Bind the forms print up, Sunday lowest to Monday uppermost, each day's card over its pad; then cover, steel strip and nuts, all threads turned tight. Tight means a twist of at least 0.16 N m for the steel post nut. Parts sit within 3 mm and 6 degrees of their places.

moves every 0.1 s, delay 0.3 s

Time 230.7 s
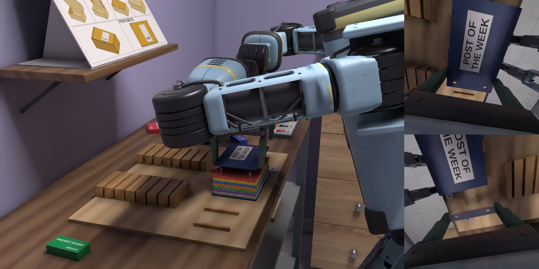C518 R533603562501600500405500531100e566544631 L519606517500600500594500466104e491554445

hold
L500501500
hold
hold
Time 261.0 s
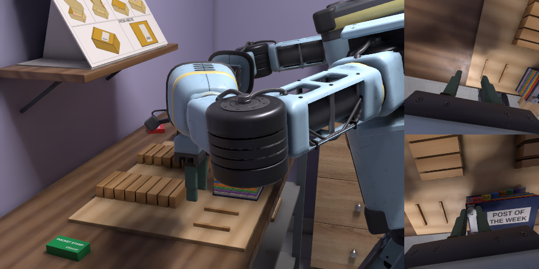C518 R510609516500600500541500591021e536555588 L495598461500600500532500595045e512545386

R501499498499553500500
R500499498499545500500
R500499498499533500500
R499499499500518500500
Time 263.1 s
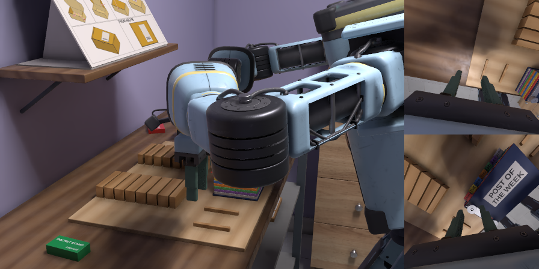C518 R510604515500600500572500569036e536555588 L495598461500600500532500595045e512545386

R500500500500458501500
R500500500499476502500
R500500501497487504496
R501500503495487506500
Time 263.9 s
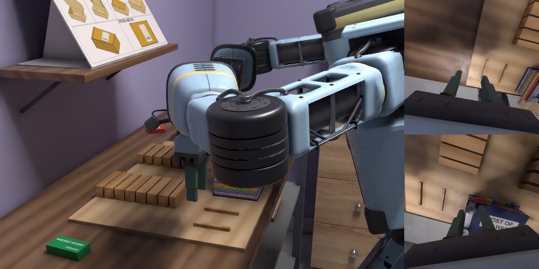C518 R511605516493600494476504597032e538552594 L495598461500600500532500595045e511545387

R510500516494484507500e517500531 L512503548500499500500
R509500516494484507500 L512503550e472507549
R509500515494484507500 L512503550
R509500515494484507500 L512503551
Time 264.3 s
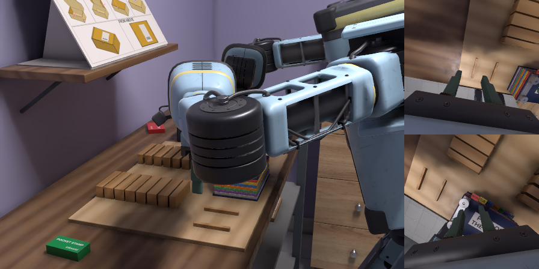C518 R515605522485597482452509587032e545554608 L499599475500600500532500595045e501549402

R510501515494484507500 L512504550
R510500515495484507500 L512503548
R510500516495484507500 L511503540
R510500516494484507500 L508504529
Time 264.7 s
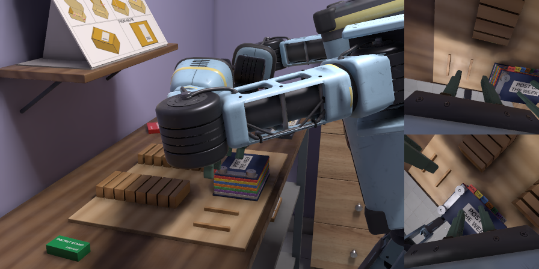C518 R520605530480592468429509569032e556555620 L505601501500600500531500595045e492552426

R511500515494484507500 L504505517501499500500e499500517
R511500515494484507500 L502503508
R510502513495486506500
R508506511496488505500 L501501500
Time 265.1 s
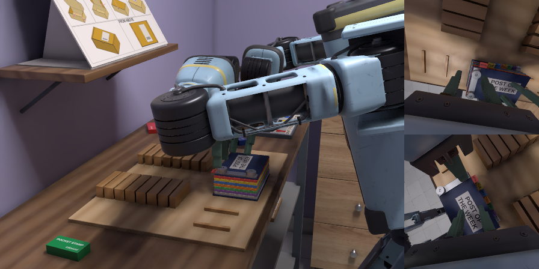C518 R524605536479588457415506552032e569555631 L509602514500600500531500595045e491554440

R505509508497491503500
R502512504 L500500500
R500510501500499501500
R500505500
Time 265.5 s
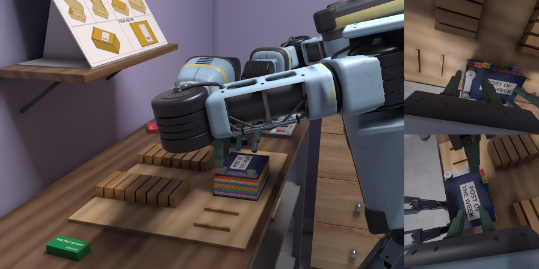C518 R528606542482583447406501533032e579556636 L509603515500600500530500595045e491554440

R500503500
hold
hold
L500505499
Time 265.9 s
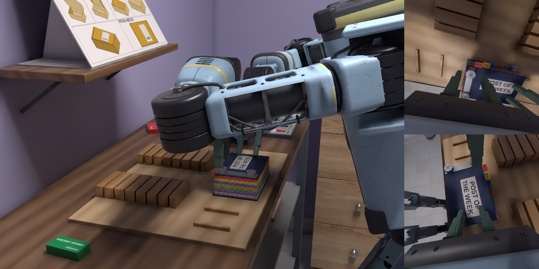C518 R528609542482582446405500531032e580557636 L509603515500600500530500595045e491554441

L501509499
L501509499
L500507499
L500504500
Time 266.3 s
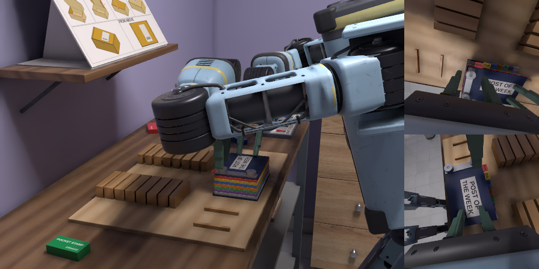C518 R528609542482582445405500531032e580557636 L509605515500600500530500595045e491555440

hold
hold
L500500500500500500467
hold
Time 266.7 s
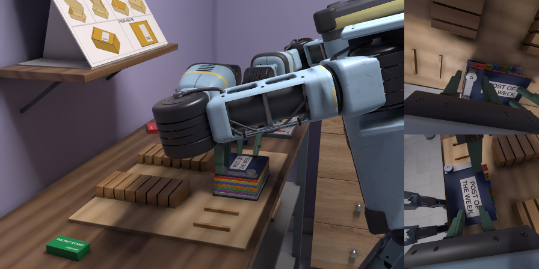C518 R528609542482582445405500531032e580557636 L510607514500600500530500595045e491556440

hold
hold
hold
hold
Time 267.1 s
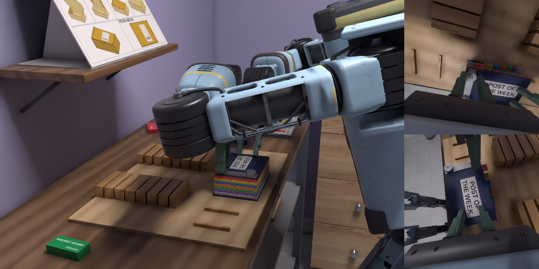C518 R528609542482582446405500531032e580557636 L510607514500600500530500595021e492556440

L500500501500504500500
L500500501500523500500
L500500501500544500500
L500500501500553500500
L500500501500554500500
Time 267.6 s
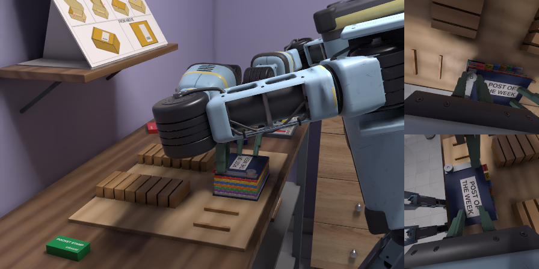C518 R528609542482582446405500531032e580557636 L510607514500600500537500593021e491556440

L500500501500555500500e498490500
L500500501500555500500
L500500501501555500500
L500500501501555500500
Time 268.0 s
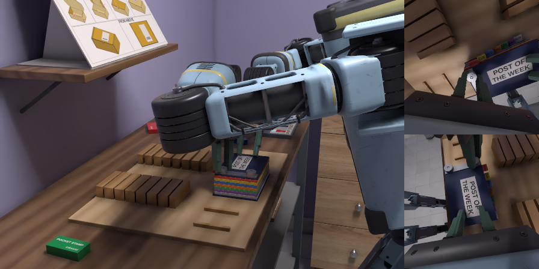C518 R528609542482582446405500531032e580557636 L509607514500600500591500540021e491553440

L500500501500555500500
L500500501500555500500e498491501
L501500501500555500500
L501500501500555500500
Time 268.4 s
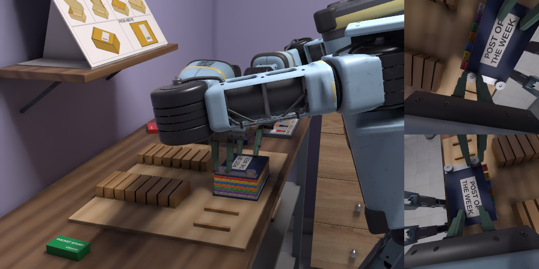C518 R528609542482582446405500531032e580557636 L509607514500600500592500460021e490550440

L501500500501555500500
L501500500500555499500
L501500500500554499500e499492501
L501500500500554500500
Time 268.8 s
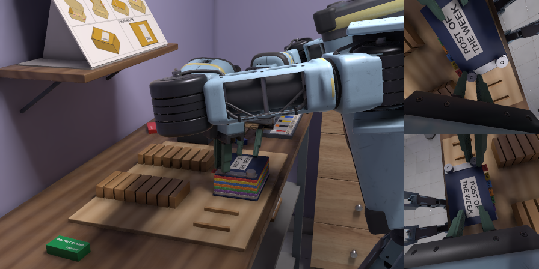C518 R528609542482582446405500531032e580557636 L509607514500600500532500405021e490547441

L501500500500555500500
L501500500500555500500
L501500500500554500500
L501500500500554499500e499493501
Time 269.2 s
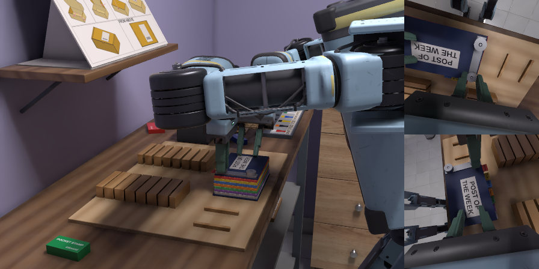C518 R528609542482582445405500531032e580557636 L509607515500600500443500418021e489545441

L501500500500552499500
R500502500 L500500500500546500500
L500500499500528500500
L500500499500510500500
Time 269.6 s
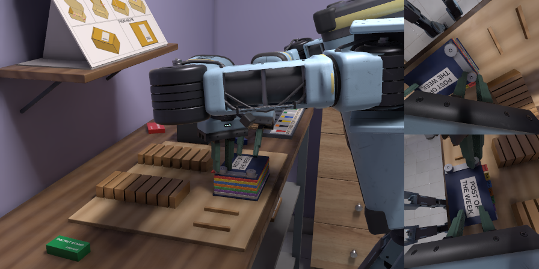C518 R528609542482582445405500531032e580557636 L509607515500600500403500476021e489542442

hold
hold
L500500500500499500511
hold
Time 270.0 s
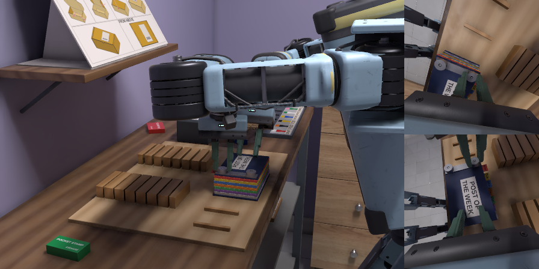C518 R528609542482582445405500531032e580557636 L509607515500600500401500510021e489542441

hold
hold
L500500500500496500500
L500500500500477500500
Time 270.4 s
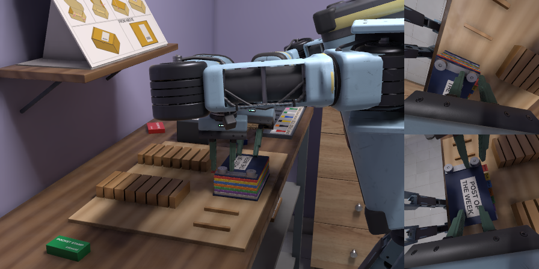C518 R528609542482582445405500531032e580557636 L510607514500600500400500510032e489542441

L500500500500457500500e500502499
L500501500500448500500
L500501500500446500500
L499500500500445500500
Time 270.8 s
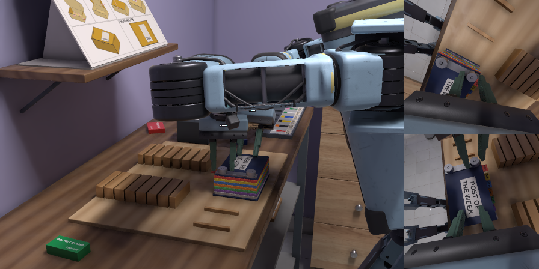C518 R528609542482582445405500531032e580557636 L510607515500600500401500486032e489543441

L499500500500446500500e500502499
L500500500500446500500
L500500500500446500500
L500500500500446499500
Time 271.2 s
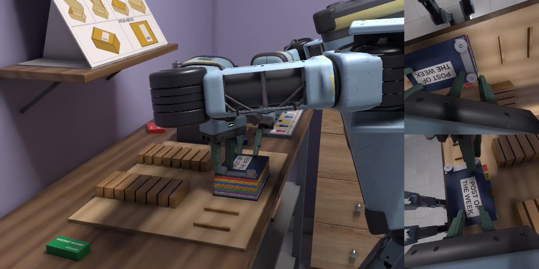C518 R528609542482582445405500531032e580557636 L509607515500600500443500418032e489545441

L500500500500445499500
L500500500499445500500e501503500
L500500500499446500500
L499500501500446500500
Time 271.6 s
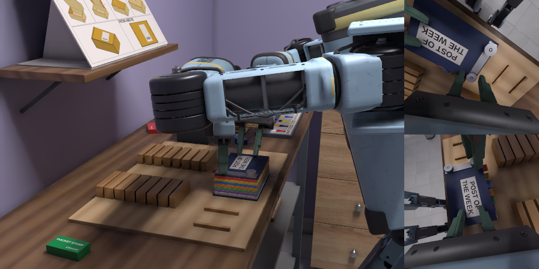C518 R528609542482582445405500531032e580557636 L510607514500600501532500405032e490548440

L500501500500446500500
L500500500500446500500e500504500
L500500500500446500500
L500500500500445500500
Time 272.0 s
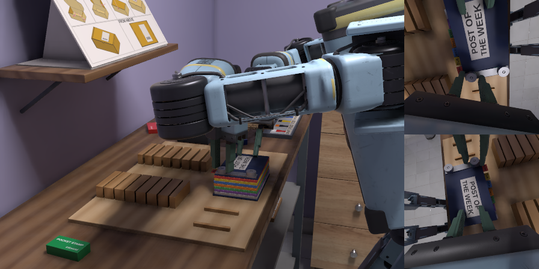C518 R528609542482582445405500531032e580557636 L509607515500600500587500450032e490551440

L500500500500445500500
L499500500500446500500e501506500
L499500500500446499500
L500500500500447499500
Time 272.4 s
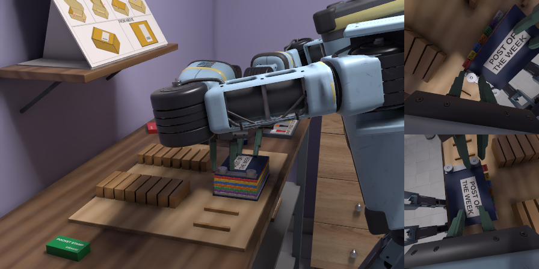C518 R528609542482582445405500531032e580557636 L510607514500600500595500530032e491553440

L500500500500452500500
L500500501500471500500e501502501
hold
L500500500500499500500
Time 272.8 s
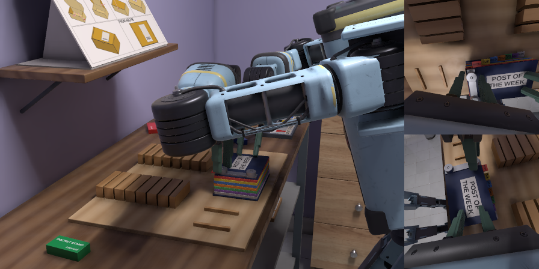C518 R528609542482582445405500531032e580557636 L509607514500600500544500590032e491557440

L500501500500500500481
hold
L500500500
hold
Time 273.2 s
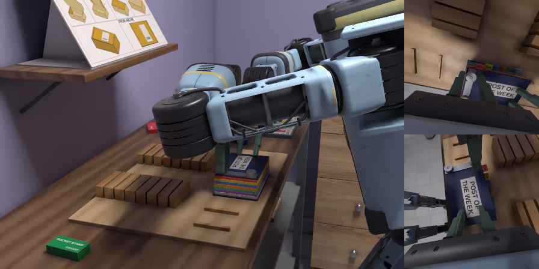C518 R528609542482582445405500531032e580557636 L510607514500600500528500596032e491556440

L500500500500504500500
L500500500500523500500
L500500500500544500500
L500500500500553500500
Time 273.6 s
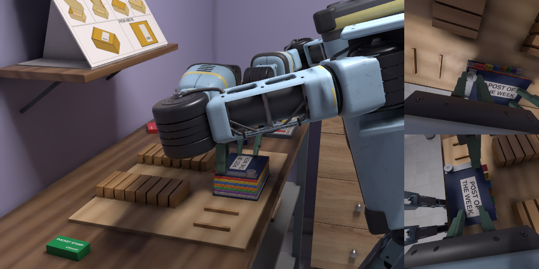C518 R528609542482582445405500531032e580557636 L509607514500600500529500596022e491556440

L500500500500554500500e498490501
L500500500500554500500
L500500500500554500500
L500500500500554500500
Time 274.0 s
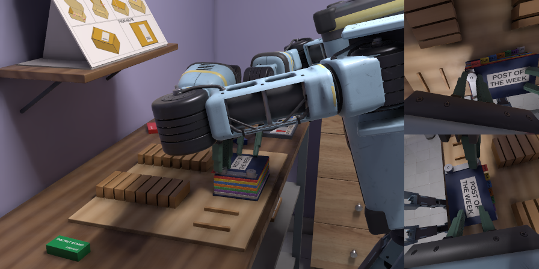C518 R528609542482582445405500531032e580557636 L509607514500600500581500559022e491553440

L500500500500555500500
L500500500500555500500e498491500
L500500500500554500500
L500500500500554500500
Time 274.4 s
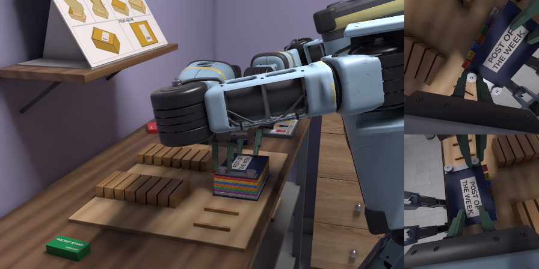C518 R528609542482582445405500531032e580557636 L509607514500600500598500481022e490551440

L500500500500555500500
L500501500500555500500e499493500
L500501500500554500500
L500501500500554500500
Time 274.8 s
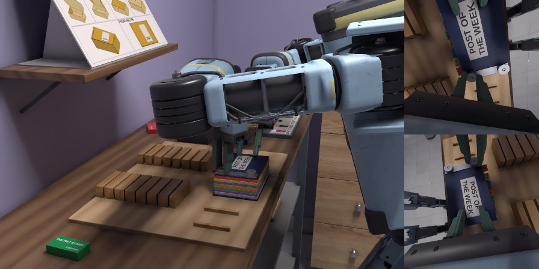C518 R528609542482582445405500531032e580557636 L510607514500600500552500415022e490548441

L500501500500555500500
L500501500500555500500e499493500
L500501500500555499500
L500501500500554499500
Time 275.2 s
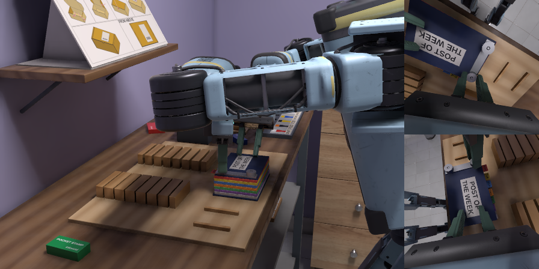C518 R528609542482582445405500531032e580557636 L510607514500600500473500404022e489545441

L500501500501554500500
L500501500501551500500
L500501500500545499500e500495501
L500501500500527499500
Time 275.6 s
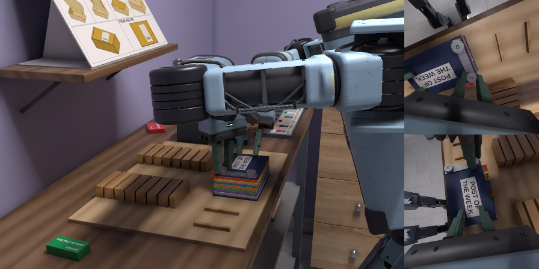C518 R528609542482582445405500531032e580557636 L509607514500600499411499455022e489543441

L500501500500510500500
hold
hold
L500501500500499500510
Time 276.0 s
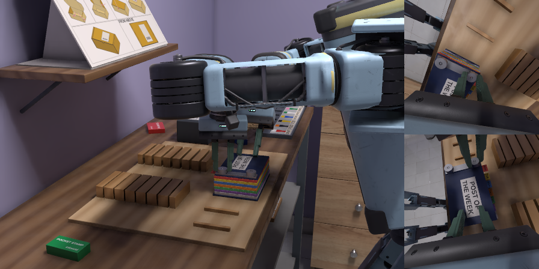C518 R528609542482582445405500531032e580557636 L509607514500600500400500506022e489542441

hold
hold
hold
L500499500500496500500
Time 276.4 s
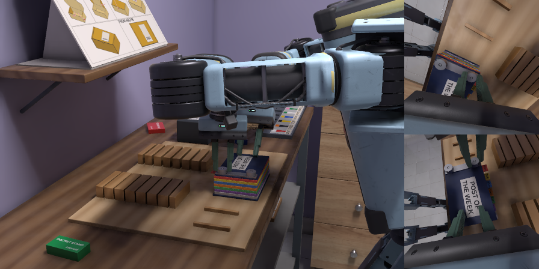C518 R528609542482582445405500531032e580557636 L509607514500600500400500507031e489542441

L500499500500477500500
L500500501500457500500
L500501501500448500500e500504500
L500500500500446500500
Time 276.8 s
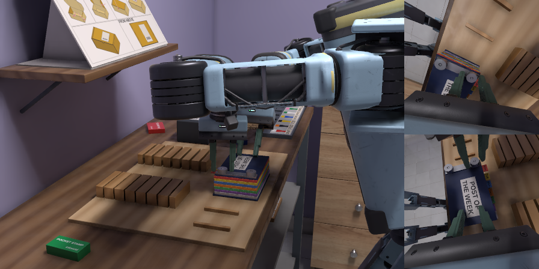C518 R528609542482582445405500531032e580557636 L510607514500600500400500499032e489542441

L499500500500446500500
L499500500500446500500
L500500500500445500500e500503500
L500500500500445500500
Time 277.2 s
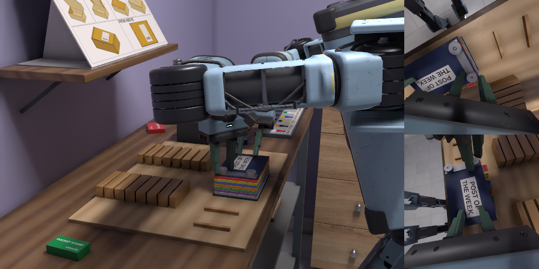C518 R528609542482582445405500531032e580557636 L510607514500600500430500429032e489545441

L500500500500446500500
L500500500500446499500
L500500500500446499500e501504500
L500501500499446500500
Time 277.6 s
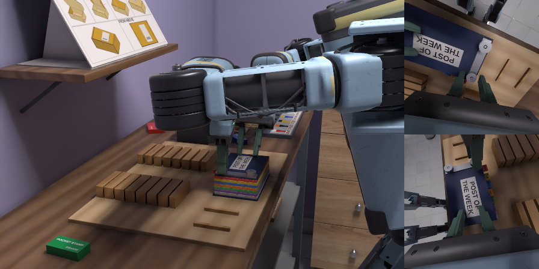C518 R528609542482582445405500531032e580557636 L510607514500600500515500401032e490547441

L500500500499445500500
L500500500500445500500
L499500500500446500500e501505499
L499500500500446500500
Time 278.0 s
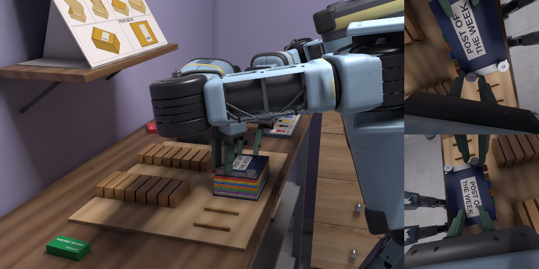C518 R528609542482582445405500531032e580557636 L510607514500600500577500436032e490549441

L500500501500446500500
L501501500500446500500
L500500500500446500500e501505500
L500500500500446500500
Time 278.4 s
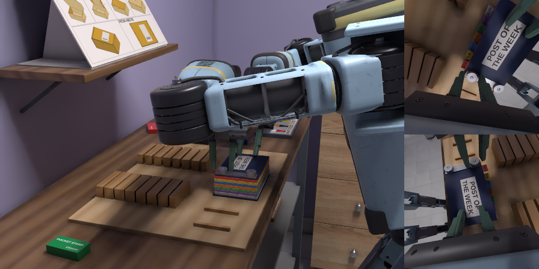C518 R528609542482582445405500531032e580557636 L509607514500600500599500513032e491553440

L499500501500449500500
L500500500500455499500
L500500500500473499500
L500500500500491500500
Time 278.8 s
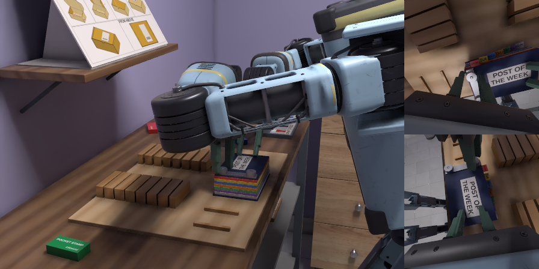C518 R528609542482582445405500531032e580557636 L510607514500600500558500581032e491556440

hold
L500501500500500500481
hold
hold
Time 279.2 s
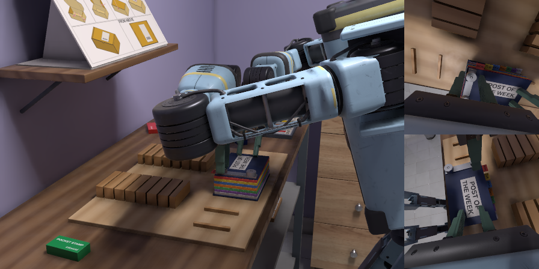C518 R528609542482582445405500531032e580557636 L510607514500600500528500596032e492557440

hold
L500500501500504500500
L500500501500524500500e498493500
L500500501500544500500
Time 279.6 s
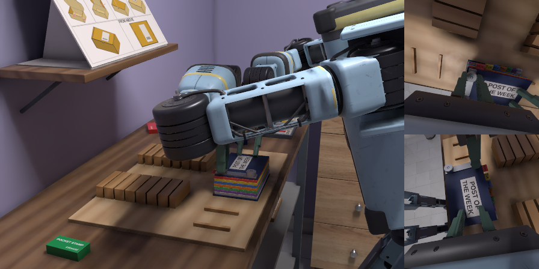C518 R528609542482582445405500531032e580557636 L510607514500600500528500596021e492557440

L500500500500553500500
L500500500500554500500
L500500500500554500500
L500500501501555500500e498490500
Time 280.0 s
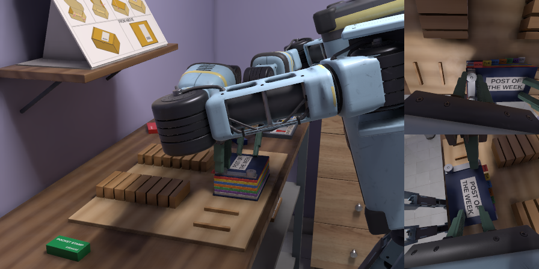C518 R528609542482582445405500531032e580557636 L510607514500600500574500567021e491554440

L500500501501555500500
L500500500500555500500
L500500500500554500500
L500500500500554500500
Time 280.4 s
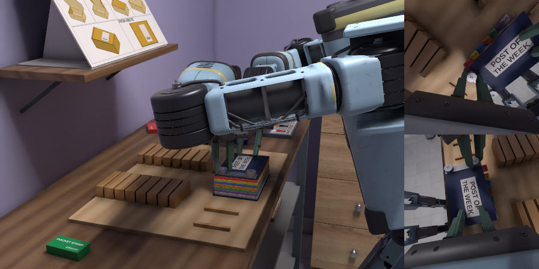C518 R528609542482582445405500531032e580557636 L509607514500600500600500501021e490551440

L500500500500555500500e499492501
L500500500500555500500
L500500500500555500500
L500500500500555500500
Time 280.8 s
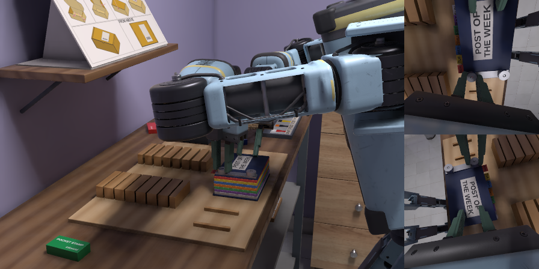C518 R528609542482582445405500531032e580557636 L509607514500600500569500428021e490548441

L500500500500554500500e499493501
L500500500500554500500
L500500500500555500500
L500500500501555500500
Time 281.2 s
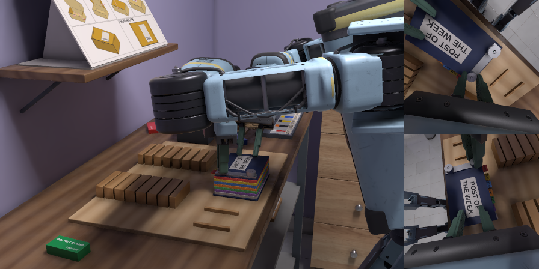C518 R528609542482582445405500531032e580557636 L509607514500600500493500400021e490546441

L500500500500555500500e499493500
L500500500500554500500
L500500500500551500500
L500500500500545500490
